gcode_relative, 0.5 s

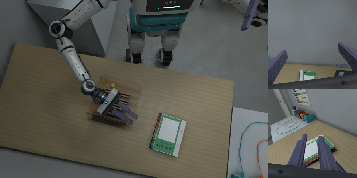R 625 -201 230, 61 75 -25, 62 -65 -43, 27. L 383 263 519, 87 -48 -7, -43 -83 37, 128. Base. Camera 646 -198 1106, -19 1 -98, 8 100 0

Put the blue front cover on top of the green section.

T1 G91 G1 X-8.8 Y-59.4 Z11.3 A-13.2 B-4.2 C14.0 S26.8
